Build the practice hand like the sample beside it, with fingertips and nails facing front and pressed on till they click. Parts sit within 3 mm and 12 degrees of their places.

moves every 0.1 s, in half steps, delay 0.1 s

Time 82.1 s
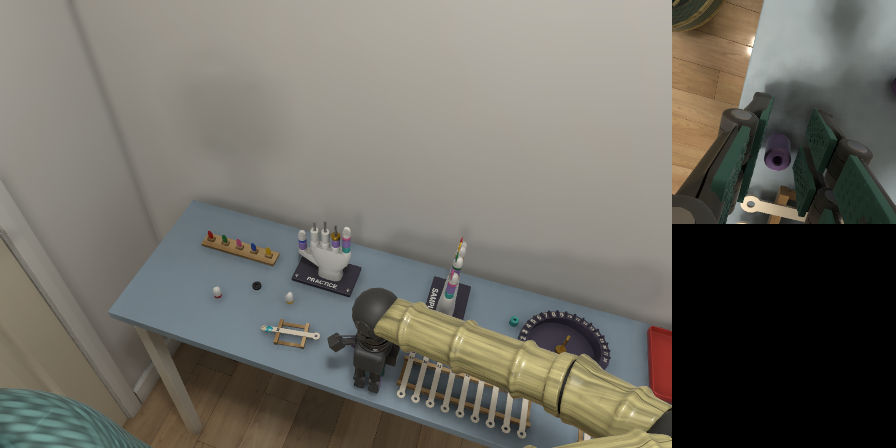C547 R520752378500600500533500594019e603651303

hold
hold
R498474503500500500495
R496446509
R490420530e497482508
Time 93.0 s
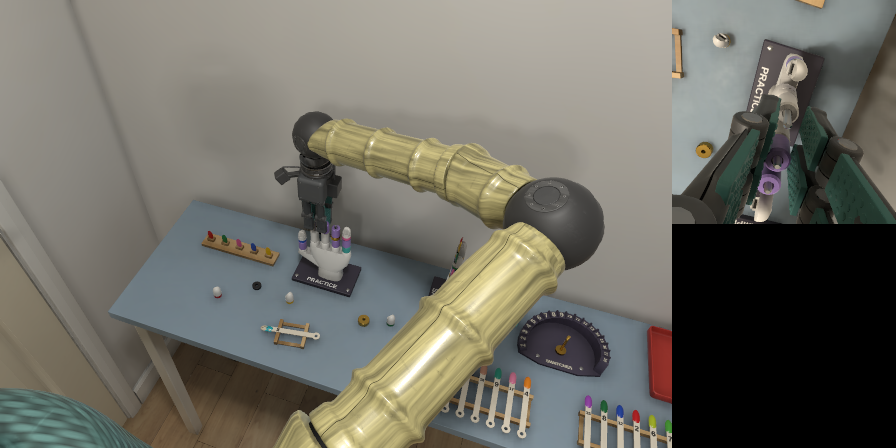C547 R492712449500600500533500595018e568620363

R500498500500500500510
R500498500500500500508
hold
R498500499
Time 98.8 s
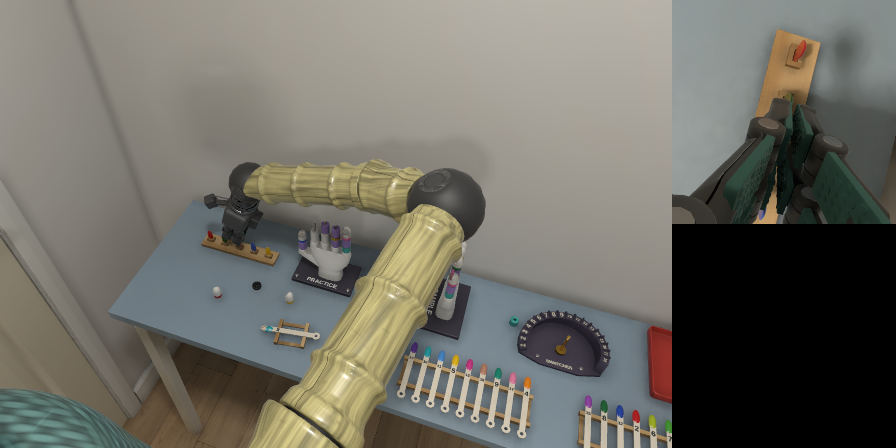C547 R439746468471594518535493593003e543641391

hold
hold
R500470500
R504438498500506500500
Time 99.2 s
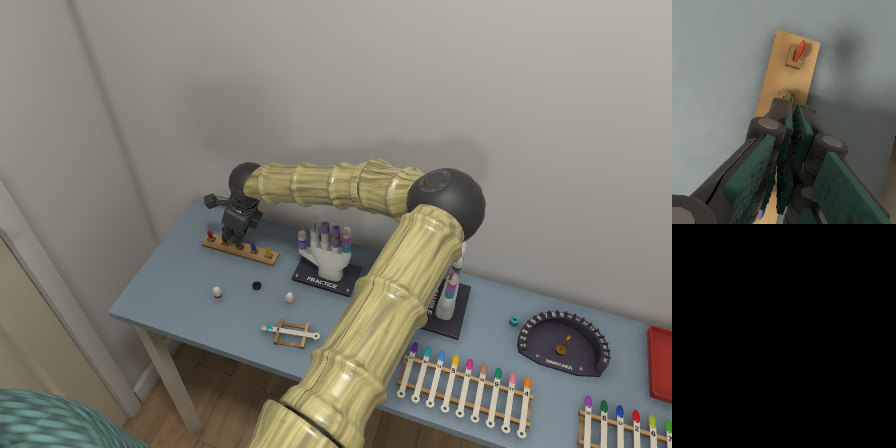C547 R439746468471594518535493593003e543641391

R524412491500532497500e516434475
R549410481496558495500e522418464
R564416478495574494500e517410460
R568426476493582492500e511414461
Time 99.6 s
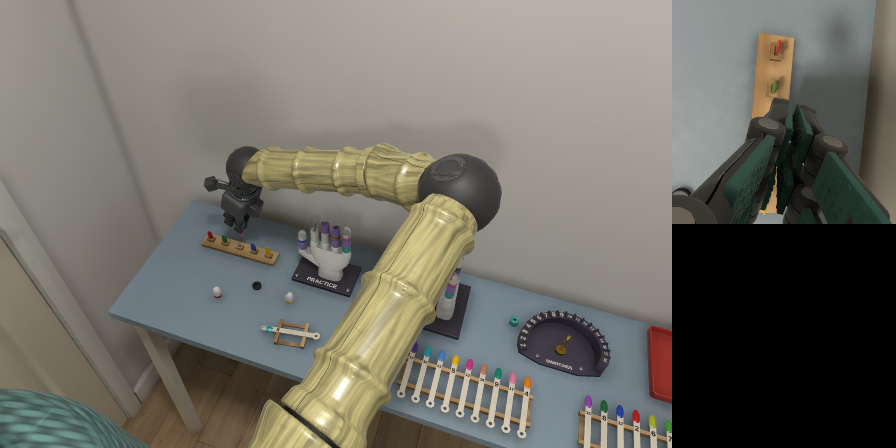C547 R444730466477595523555493583003e546629386

R572436474490588493500e506424465
R577440473489592494500e503430465
R577444473488594496500e502438467
R577448470487594498500e504450468
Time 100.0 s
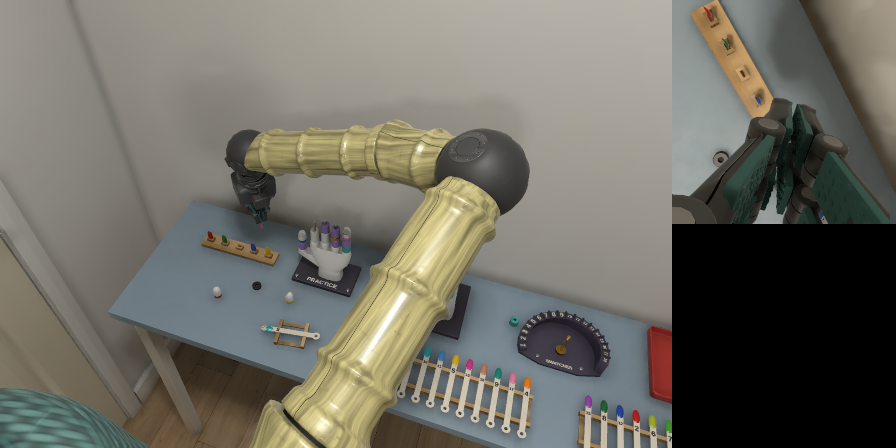C547 R460716461497596526593493535003e549612378

R576452472488594499500e509458467
R579454471487596500500e512464467
R580456470488598503500e518470466
R577460470489596504500e525476463
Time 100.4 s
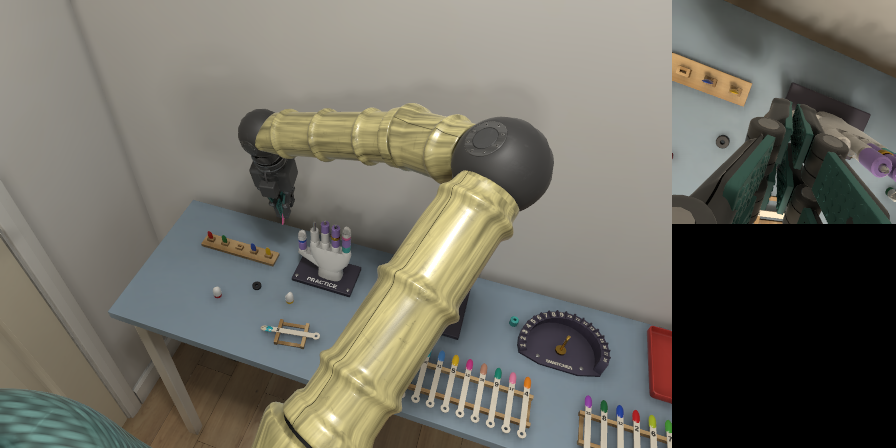C547 R476705454512598515594493468003e551603370

R577464470491594506500e530482460
R577468470491596508500e533486455
R577472470493596510500e539492451
R579476471496598509500e545496446
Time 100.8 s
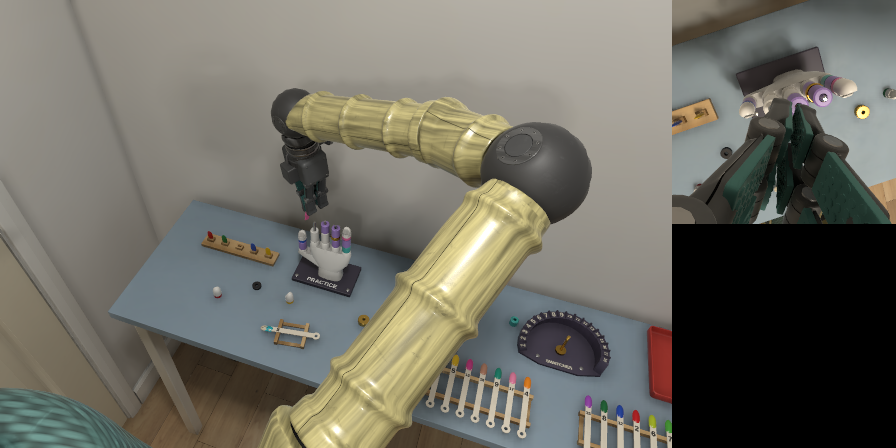C547 R493697448512599500552494415003e558598361

R576488472496594509500e546502445
R566502475498586509500e544506448
R550524483500566507500e535512463
R531544488499542504500e522516484
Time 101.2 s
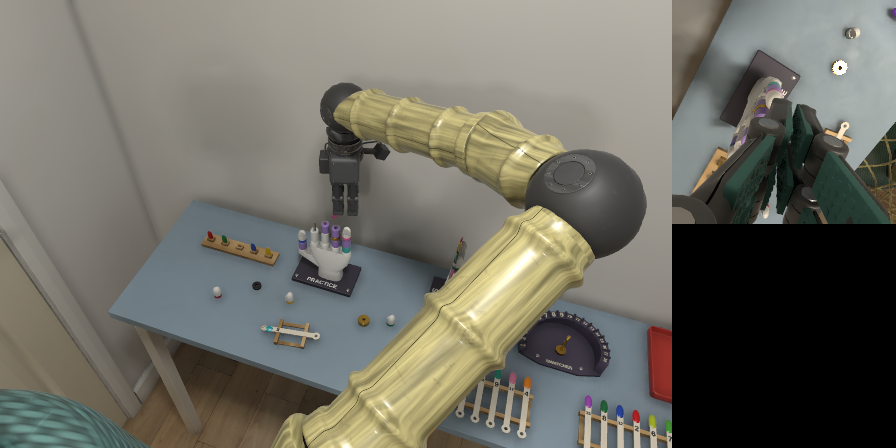C547 R509694442502600493486493401003e568599349

R515550494499520502500e513518500
R504542498500506500500e504514508
R498524499e500508507
hold
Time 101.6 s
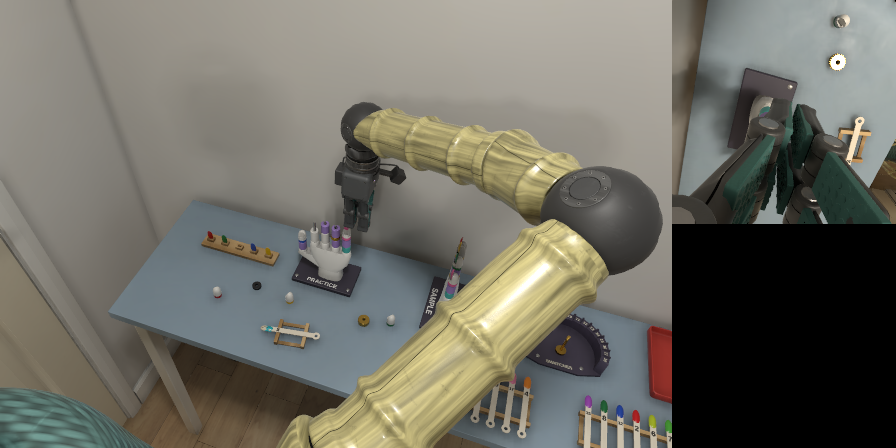C547 R513704440498600493467493406003e571602348

hold
hold
hold
R499502502
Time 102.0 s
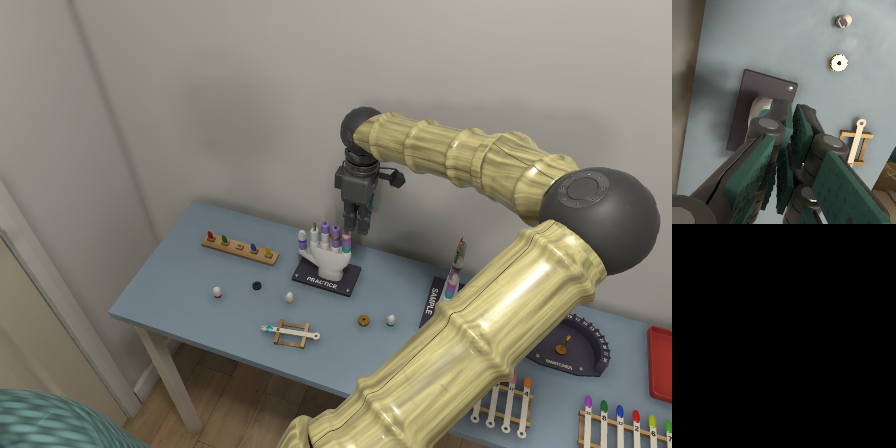C547 R513705440498600493467493406003e571603348

R500504503
R502506501
R500504500
R501502498
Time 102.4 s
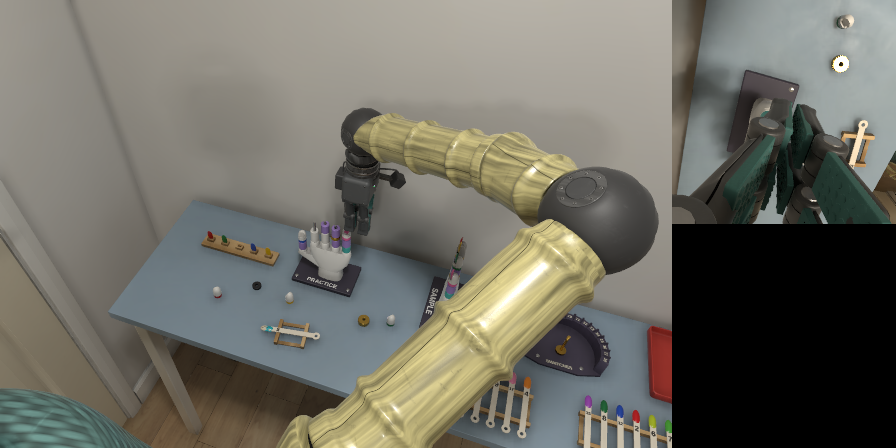C547 R513706441498600493467493406003e571603349

R501502498
R501500498499500494500
R498500499497500488500
R494498501493500482500
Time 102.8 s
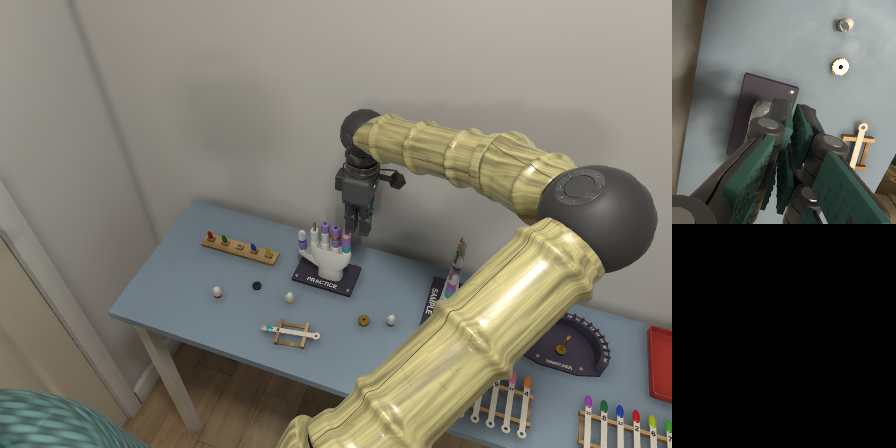C547 R514706440500600493467493406003e570602349

R490498503491500478500e455474537
R489498504492500477500e450474540
R489498504493500475500e446474539
R489498502492500477500
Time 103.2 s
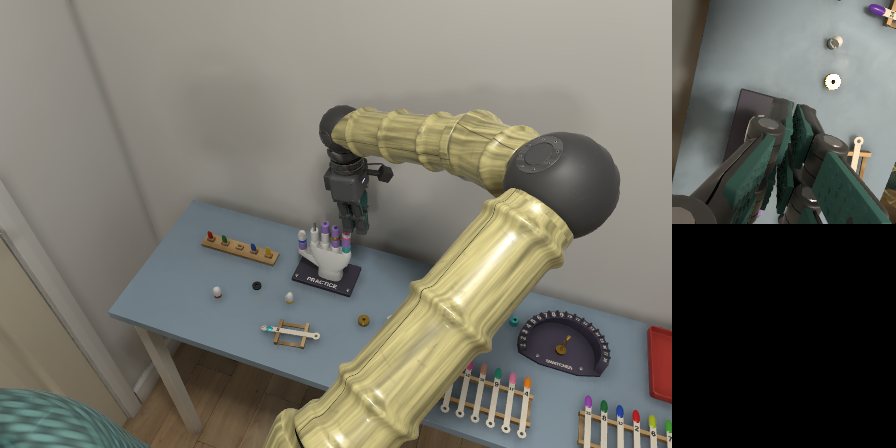C547 R512706441516598487466493406003e562597356

R489500502493500480500
R492504501495500484500
R494510501496500489500
R498510499
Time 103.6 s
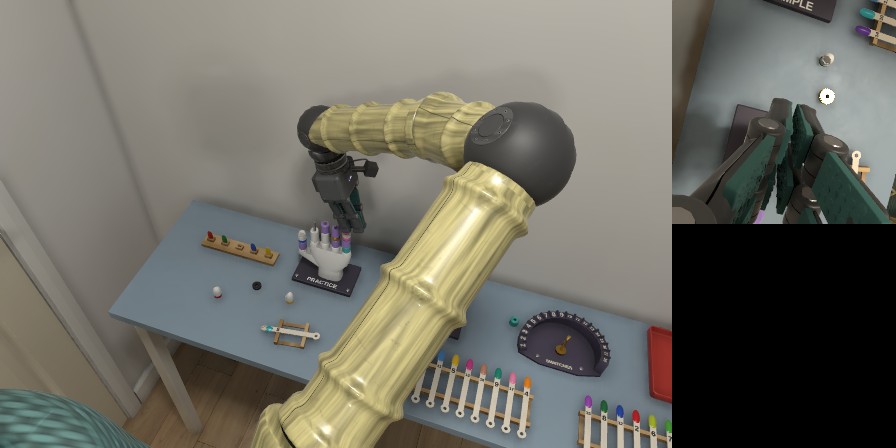C547 R511706442529594483465494406003e551593363

R501512498
R501512498500500500500
R500500500 B500500500
hold
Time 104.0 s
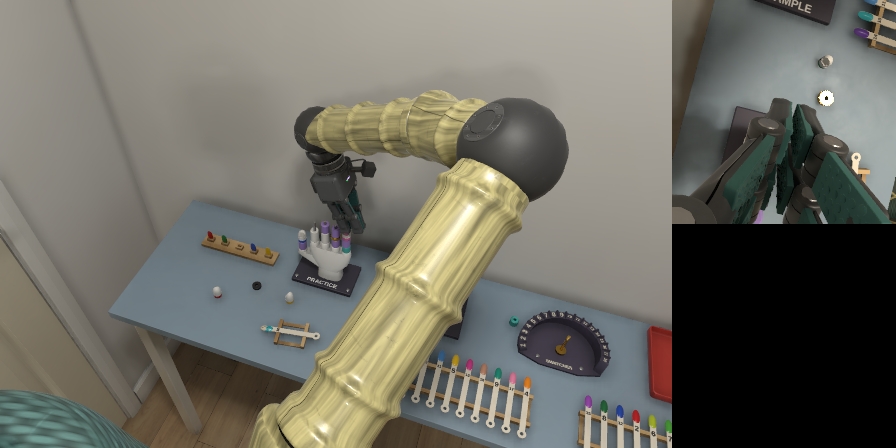C547 R510707441531594482465494406003e549592364

hold
hold
hold
hold
R500500500500500500508
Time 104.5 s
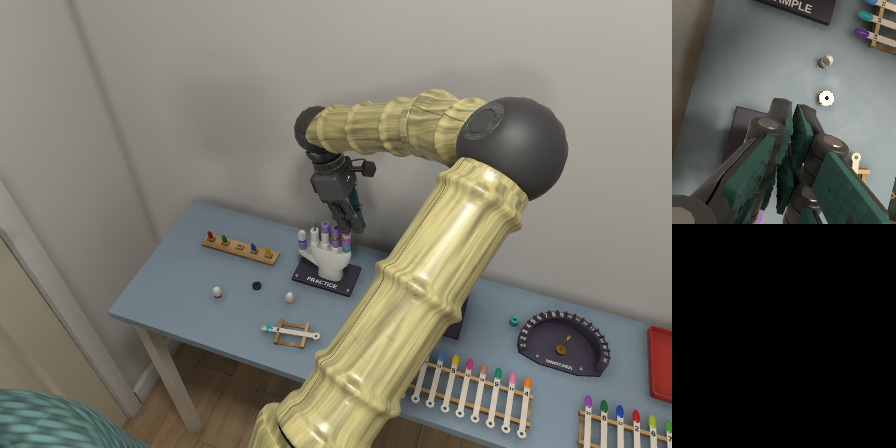C547 R510707442530594482465494406003e549592364

hold
hold
hold
hold
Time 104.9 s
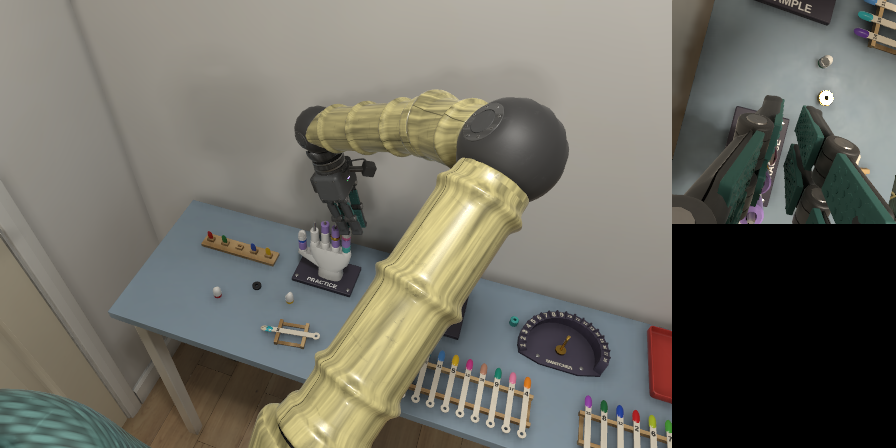C547 R510706442530594482465494406013e549592364

R498484499
R498456499
R484442505501500498500e491476488
R463446513501500498504e479480502
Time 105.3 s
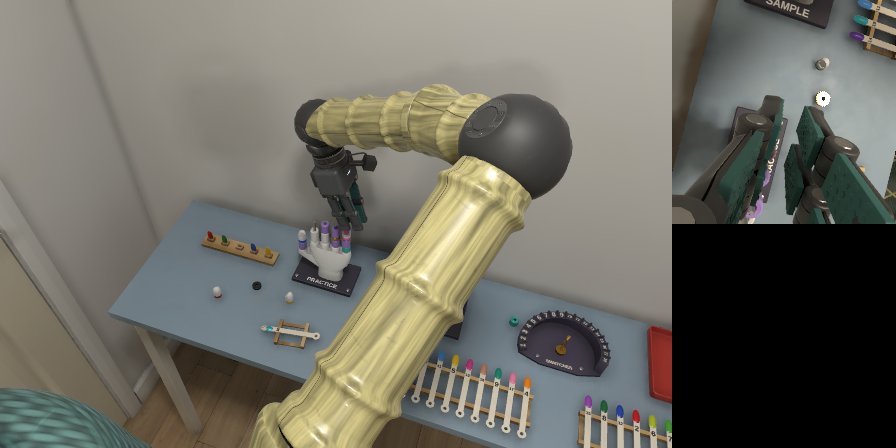C547 R510701442530594482465494407014e549590363

R432476524504498498500e455486527
R404510536505498496500e432496551
R387540541507498498500e416510570
R386558542507496498500e414522573
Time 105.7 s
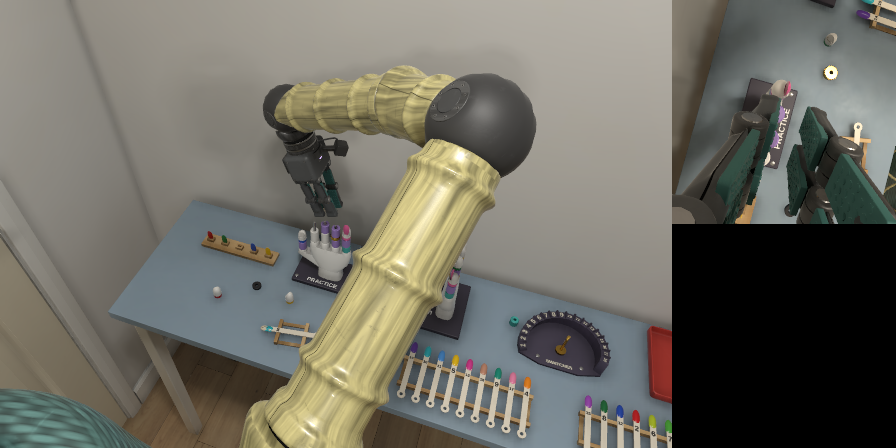C547 R494698448532594486466497406018e540587368

R389570539507496498500e412532574
R394578538508498499500e412538572
R400586538508498499500e414546568
R407592535507498500500e418554564
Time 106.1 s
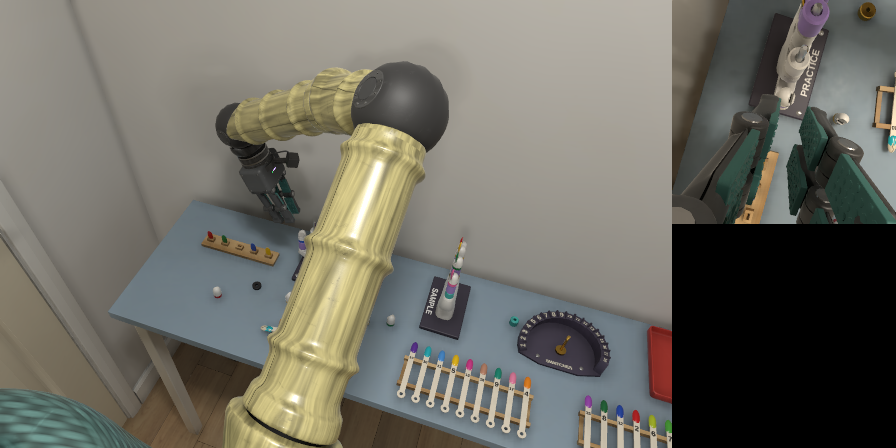C547 R471713456534593491468502405018e520593384

R419594529506498499500e425558557
R439590522506498499500e441556546
R459578515e459548535
R482556507e477534520
